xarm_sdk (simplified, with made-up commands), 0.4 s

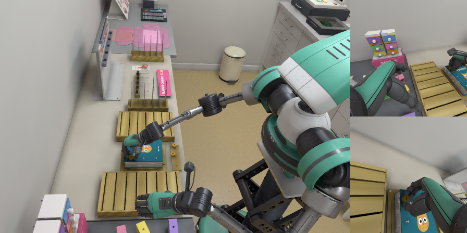R 615 -195 37, -1 0 -100, 82 -58 -1, 15, tips 14 32 124, 23 64 125, 6 59 125, -10 40 60, -21 40 54. L 546 114 171, 1 -56 -83, -100 0 -1, 96, tips 15 12 123, 21 -106 124, 4 -106 125, -13 -107 122, -28 -104 102. Base. Camera 640 632 1001, -18 -73 -65, -98 16 9
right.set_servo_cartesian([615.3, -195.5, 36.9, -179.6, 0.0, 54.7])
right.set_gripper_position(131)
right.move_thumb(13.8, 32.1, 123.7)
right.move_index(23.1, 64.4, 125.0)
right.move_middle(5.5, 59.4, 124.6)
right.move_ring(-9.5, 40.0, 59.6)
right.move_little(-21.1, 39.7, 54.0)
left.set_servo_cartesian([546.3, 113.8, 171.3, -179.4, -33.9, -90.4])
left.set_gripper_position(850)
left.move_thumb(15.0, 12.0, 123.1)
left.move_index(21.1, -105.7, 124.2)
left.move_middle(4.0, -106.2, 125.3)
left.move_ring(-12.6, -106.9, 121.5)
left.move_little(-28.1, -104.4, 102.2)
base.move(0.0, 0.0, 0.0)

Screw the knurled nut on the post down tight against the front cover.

right.set_servo_cartesian([618.8, -194.1, 37.5, -180.0, 0.1, 13.0])
right.set_gripper_position(21)
right.move_thumb(13.8, 32.1, 123.8)
right.move_index(23.1, 65.3, 124.9)
right.move_ring(-9.5, 40.1, 58.9)
right.move_little(-21.2, 39.9, 54.2)
left.set_servo_cartesian([547.2, 114.2, 170.5, -179.5, -33.9, -90.4])
base.move(0.1, 0.1, 0.0)
